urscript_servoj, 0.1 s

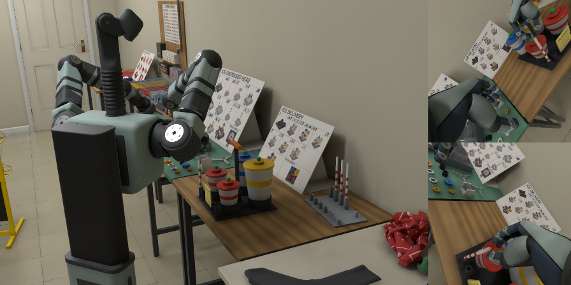R joints 135 3 54 119 63 4 40, 461 -58 204, 0 5 -100, 94 -35 -2, 17, tips 12 24 105, 20 52 106, 6 53 105, -8 34 54. L joints 139 31 28 105 12 -16 -62, 534 142 228, 2 1 -100, -64 77 -1, 54, tips 13 -6 104, 18 -72 106, 3 -73 105, -10 -73 102. Torso joints 751. Base. Camera -1095 -905 813, 85 42 -31, 43 -90 -5
servoj([2.3555, 0.0560, 0.9486, 2.0833, 1.1065, 0.0690, 0.6921]) # right
rq_move(202) # right
set_thumb([0.012, 0.024, 0.105]) # right
set_index([0.020, 0.052, 0.106]) # right
set_middle([0.006, 0.053, 0.105]) # right
set_ring([-0.008, 0.034, 0.054]) # right
servoj([2.4193, 0.5398, 0.4920, 1.8336, 0.2038, -0.2806, -1.0826]) # left
rq_move(84) # left
set_thumb([0.013, -0.006, 0.104]) # left
set_index([0.018, -0.072, 0.106]) # left
set_middle([0.003, -0.073, 0.105]) # left
set_ring([-0.010, -0.073, 0.102]) # left
set_torso([0.751])
set_base([0.000, 0.000, 0.0000])

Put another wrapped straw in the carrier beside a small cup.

servoj([2.4493, 0.1774, 0.9345, 2.1042, 1.1049, 0.0099, 0.5859]) # right
rq_move(184) # right
set_thumb([0.012, 0.022, 0.105]) # right
set_index([0.020, 0.057, 0.106]) # right
set_middle([0.006, 0.056, 0.105]) # right
set_ring([-0.008, 0.034, 0.055]) # right
servoj([2.4180, 0.5375, 0.4932, 1.8322, 0.2042, -0.2805, -1.0812]) # left
set_index([0.018, -0.073, 0.106]) # left
set_ring([-0.010, -0.072, 0.102]) # left
set_base([0.000, 0.000, 0.0001])
